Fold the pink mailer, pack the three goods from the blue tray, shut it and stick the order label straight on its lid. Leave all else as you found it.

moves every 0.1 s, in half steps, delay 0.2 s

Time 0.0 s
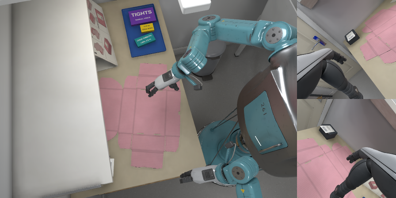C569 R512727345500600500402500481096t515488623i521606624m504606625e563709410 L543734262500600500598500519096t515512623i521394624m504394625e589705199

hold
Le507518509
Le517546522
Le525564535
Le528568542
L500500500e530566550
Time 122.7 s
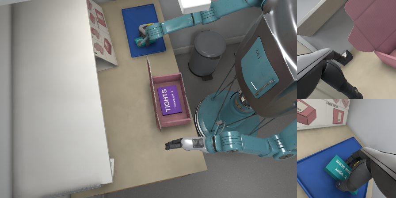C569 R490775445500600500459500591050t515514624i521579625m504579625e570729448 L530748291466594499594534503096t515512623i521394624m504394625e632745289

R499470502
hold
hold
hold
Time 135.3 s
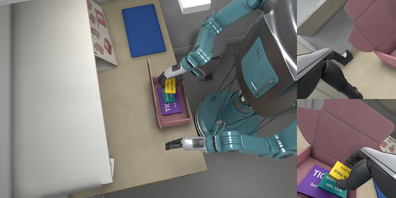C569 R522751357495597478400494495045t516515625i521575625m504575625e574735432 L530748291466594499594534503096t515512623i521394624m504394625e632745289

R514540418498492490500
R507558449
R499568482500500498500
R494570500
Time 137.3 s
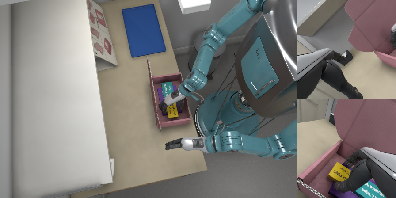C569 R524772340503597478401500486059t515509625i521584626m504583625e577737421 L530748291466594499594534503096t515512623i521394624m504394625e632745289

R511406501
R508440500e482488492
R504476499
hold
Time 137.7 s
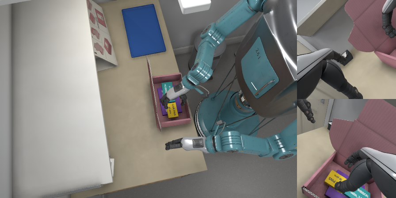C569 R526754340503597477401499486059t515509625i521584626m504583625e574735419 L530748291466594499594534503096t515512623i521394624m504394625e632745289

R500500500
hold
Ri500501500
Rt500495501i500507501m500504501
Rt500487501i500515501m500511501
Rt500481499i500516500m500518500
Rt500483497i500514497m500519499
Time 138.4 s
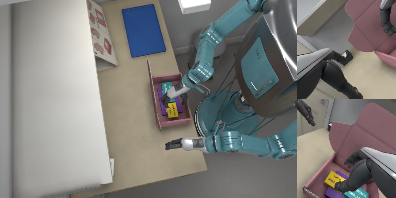C569 R526753340503597478401500486061t515509625i521585626m504584625e572734419 L530748291466594499594534503096t515512623i521394624m504394625e632745289

hold
hold
hold
hold
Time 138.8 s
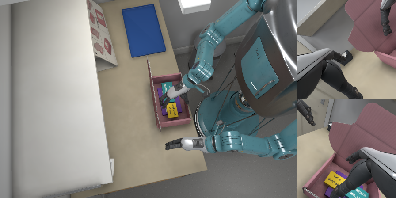C569 R526753340503597478401500486096t515489623i521601626m504605625e572734419 L530748291466594499594534503096t515512623i521394624m504394625e632745289

hold
E512500
E537500
E565500
E582500
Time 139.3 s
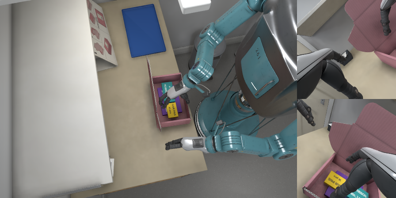C569 R526753340503597478401500486096t515488623i521601626m504606625e572734419 L530748291466594499594534503096t515512623i521394624m504394625e632745289

E576500
E551500
hold
hold
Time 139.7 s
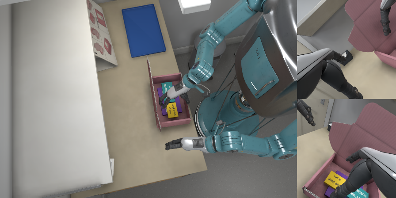C569 R526753340503597478401500486096t515488623i521601626m504606625e572734419 L530748291466594499594534503096t515512623i521394624m504394625e632745289

hold
hold
hold
hold
hold
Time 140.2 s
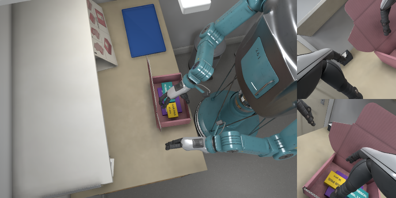C569 R526753340503597478401500486096t515488623i521601626m504606625e572734419 L530748291466594499594534503096t515512623i521394624m504394625e632745289

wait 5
R495494521504478501500t500511502i500498500m500495500 L496494512498522498500t500491501i500505501m500505500
R492488543508458503500t500517502i500493500m500489500 L492486525497546495500t500485501i500510501m500511500
R488486555510448503500t500517501i500492499m500488500 L489482531497556495500t500485501i500512501m500513500
R488488553510448501500t500513500m500488500 L491484531497558495500t500487500i500512500m500512500
R488486551508446501500t500510500i500493499m500488500 L494484529496558497500t500493500i500512500m500512500
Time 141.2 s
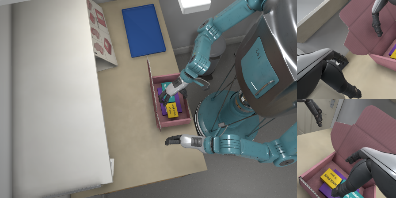C569 R525751346505598482406499467083t515499625i521595627m504599625e570733425 L529746295468595504593532483085t515502624i521402625m505401625e630743283

R488486553506446501500i500490500m500488500 L492482527496556499500t500493500i500511500m500512500
R488486553506448503500t500511500i500494501m500498500 L490484527496556499500t500494500i500502500m500501500e452470471
R488488553504448503500t500502500i500499500m500499500 L490486527494558501500t501483499i500507500m500503500
R488488551504446503500i500497500m500497500 L488486525493558503500t500499500i500501500
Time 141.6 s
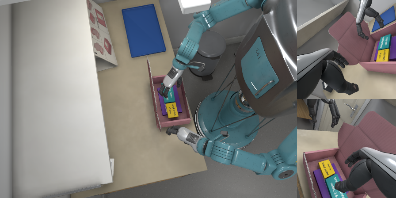C569 R523748357509599491425501434059t515511625i521585626m504585625e565727439 L527743301473596513579529446061t515491624i521416625m505415625e622736271

R488488551502446502500t500507499i500493499m500494499 L487486522491556503500t501491499i500509499m500506499
R488488551501446504500t500498500i500499500m500498500 L483486520491554505500t500506500i500499500m500503500
R488488553499446504500i500499500m500499500 L479488519491556505500i500499500
R488488553499446506500 L478490515489556504500
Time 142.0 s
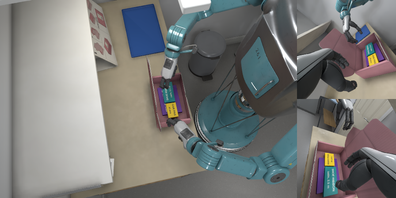C569 R520746368509600496456501410050t515516624i521581625m504582625e561720449 L525740306478596517549526417049t515483624i521421625m505418625e611729267

R488488551497446508500 L474492510487554506500
R489488549497448508500 L475494506487554506500
R488490551497448510500 L473494502485554506500
R487488549496448512500 L474496500485554506500
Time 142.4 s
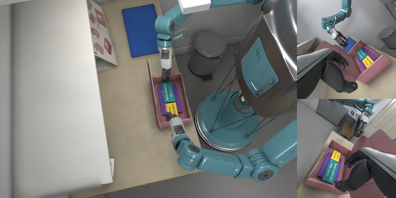C569 R518743379505600498493498400054t515512624i521581626m504582625e560715455 L520739309481597518512520403054t515488624i521418625m505418625e596720269

R487488549496448512500 L471496502483554508500
R481488546496448512500 L464494501481552507500
R474488541496448514500 L458494500481546507500
R464488525496448516500 L472496500487528506500
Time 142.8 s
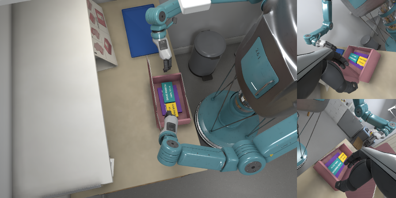C569 R515741389498600495530496405054t515512624i521581626m504582625e558710457 L514738309483598514472509404054t515488624i521418625m505418625e582708275

R452490509496450516500 L490498499493510503500
R439488491495462518500
R430488482493476517500
R451494487496488512500
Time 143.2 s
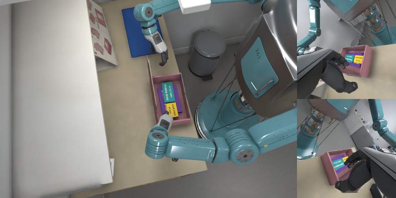C569 R506738393491599489562497422054t515512624i521581626m504582625e552705452 L510737309482598509456500410054t515488624i521418625m505418625e573697282

R481498495
L500500500
hold
hold
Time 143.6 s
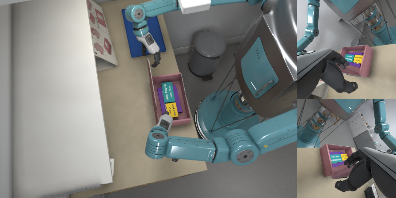C569 R498737391485598486568500427054t515512624i521581626m504582625e547700443 L509737309482598509456500410054t515488624i521418625m505418625e573697282

R502500486 L498500516
R504500472 L496500530e495494507
R505500464 L495502536e495490507
R503500466498502500500 L493500531500498500500e495492503
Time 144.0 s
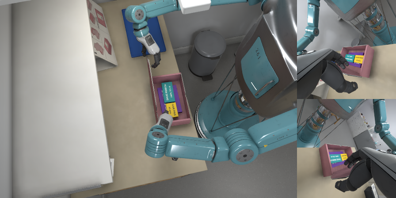C569 R498737388485598486568500427054t515512624i521581626m504582625e547700442 L509737312482598509456500410054t515488624i521418625m505418625e572697283

R500500476496512499500 L493500523504488501500e503506494
R496498487492526499500 L492498511506474501500e517522480
R503496496490540499500 L502498502510460501500
R512496500488550498500 L514498504514450502500
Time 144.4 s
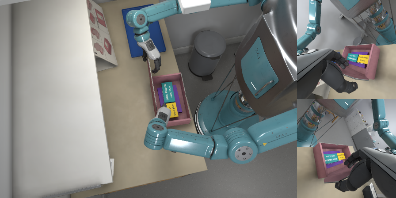C569 R498737383484598485564499423054t515512624i521581626m504582625e547701440 L508737316481598509462501408054t515488624i521418625m505418625e572696283

R520496499486556498500 L519496507516442502500
R523496497484560498500e551536568 L519494509516440502500
R521494493482562497500 L518494515516438502500
R520494489482562497500 L517494519516438502500m499500500
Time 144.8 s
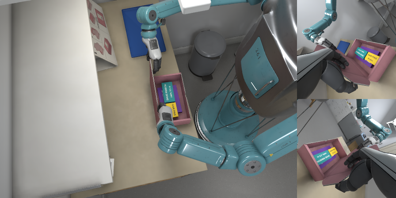C569 R501736382479596484526489404055t514512624i521581626m505582625e556710454 L510736318476596510503511401055t515488624i521418625m505418625e585710272

R521496483484560498500 L515496522516442502500t501500501
R519496479486556498500t503500500 L512496526514446502500t502500501
R518496474486548498500 L510496530512452502500
R515496470488538498500m499502501 L507496533512462502500t503499500
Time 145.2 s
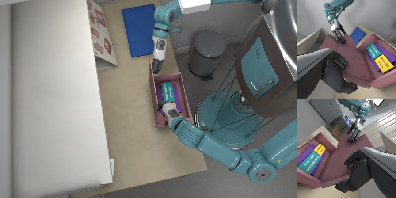C569 R505735380474595483489480403054t513511624i521581626m505580625e563714461 L513735321471595508539520410055t513489624i521418625m505419625e594717268

R513498470492526499500t504501500m499503501 L503498533508474501500t504499500
R508500471496518499500t503501500m499501500 L500500530504482501500t503500500i500502500m500501500
R506500475498512498500t502507500i500496500m500498500 L498502528504488501500t502492500i500505500m500502500
R506502477498508498500t502514499i500492499m500495499 L498502524t502483498i500511499m500505499
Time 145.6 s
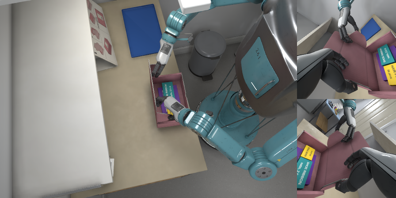C569 R507734374470594483466473410056t514510624i521581626m504581626e567719460 L514734327467594507559526424056t514490625i521418625m504419625e598723270

R503502480t502524497i500486498m500493499 L497502518500498498500t503473495i499516497m500508498
R502502486t503525495i500486497m500493498 L496502514t503475495i499514498
R499500504500498500500t502513498i500495499m500497499 L501500496t502488498i500504500m500502500
R497500522502494500500t501494501i500507501m500504500 L503500478500504500500t500509502i500491502m500495501
